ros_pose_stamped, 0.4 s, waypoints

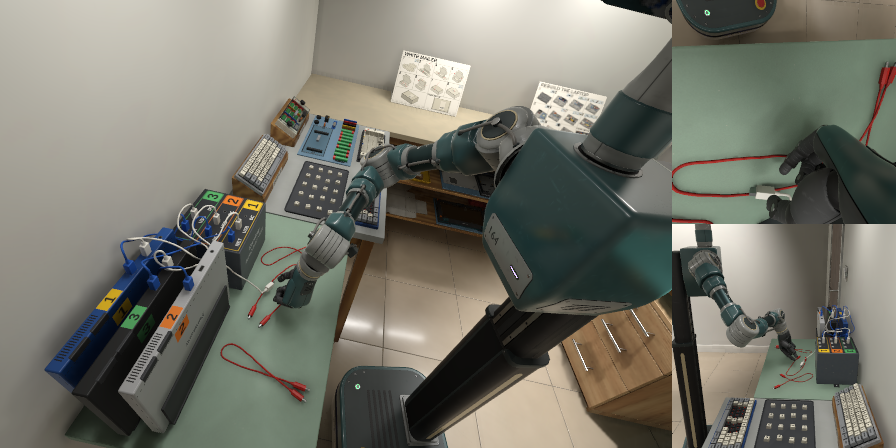R 449 -137 45, 59 -51 -63, -16 69 -70, 14, tips 15 28 124, 14 70 126, 6 43 74, -10 40 66, -21 39 59. Base. Camera 440 328 716, -14 -72 -68, -99 4 16
pose: {position: {x: 0.4491, y: -0.1367, z: 0.0449}, orientation: {x: -0.192, y: 0.883, z: -0.342, w: 0.257}}
gripper: {position: 0.0136}
thumb: {thumb_x: 0.0147, thumb_y: 0.0280, thumb_z: 0.1242}
index: {index_x: 0.0145, index_y: 0.0700, index_z: 0.1261}
middle: {middle_x: 0.0064, middle_y: 0.0431, middle_z: 0.0739}
ring: {ring_x: -0.0101, ring_y: 0.0401, ring_z: 0.0660}
little: {little_x: -0.0213, little_y: 0.0393, little_z: 0.0594}
base: {forward: 0.0000, left: 0.0000, turn_left: 0.000}

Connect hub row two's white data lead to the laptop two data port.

pose: {position: {x: 0.4556, y: -0.1387, z: 0.0560}, orientation: {x: -0.221, y: 0.895, z: -0.311, w: 0.230}}
gripper: {position: 0.0068}
thumb: {thumb_x: 0.0157, thumb_y: 0.0330, thumb_z: 0.1233}
index: {index_x: 0.0156, index_y: 0.0625, index_z: 0.1243}
middle: {middle_x: 0.0064, middle_y: 0.0430, middle_z: 0.0728}
ring: {ring_x: -0.0103, ring_y: 0.0399, ring_z: 0.0654}
little: {little_x: -0.0213, little_y: 0.0393, little_z: 0.0584}
